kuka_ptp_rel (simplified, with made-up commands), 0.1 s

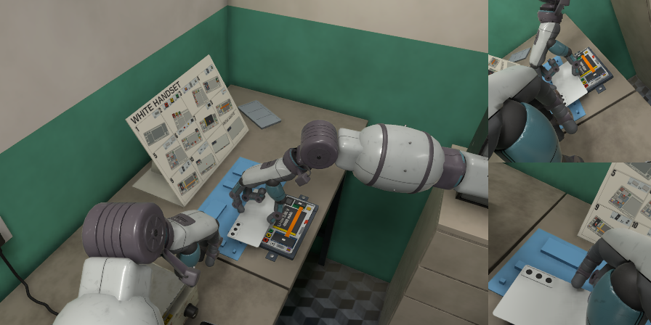R joints 28 65 -5 110 65 -59 21, 650 -448 42, -1 20 -98, 100 7 0, 39, tips 22 18 146, 22 99 148, 9 55 84. L joints 81 11 -52 97 70 -85 -20, 641 -190 154, 0 0 -100, -2 100 0, 30, tips 21 -33 153, 30 -83 155, 6 -83 154. Torso joints 465. Base. Camera 368 145 786, 35 -66 -66, -88 -47 0

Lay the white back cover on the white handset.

R: PTP_REL {A1 -5.03, A2 0.90, A3 4.19, A4 1.37, A5 0.56, A6 1.08, A7 0.14}
R: GRIP(34.6)
L: PTP_REL {A1 0.05, A2 -0.01, A3 0.02, A4 0.04, A5 0.00, A6 -0.03, A7 0.04}
